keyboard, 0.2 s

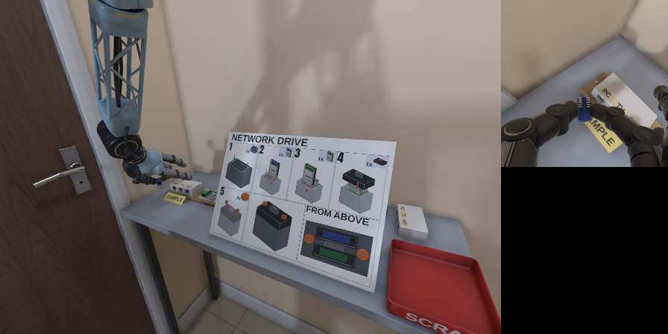R -363 316 752, -8 73 68, 96 -13 25, 12, tips 0 -19 175, 30 97 175, 0 16 177, -30 106 171. Camera 412, -3 37 93, 100 8 0

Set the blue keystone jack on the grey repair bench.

> d4 f5 s47 x12 thumb 0 1 0 index 0 -1 0 ring 0 -1 0
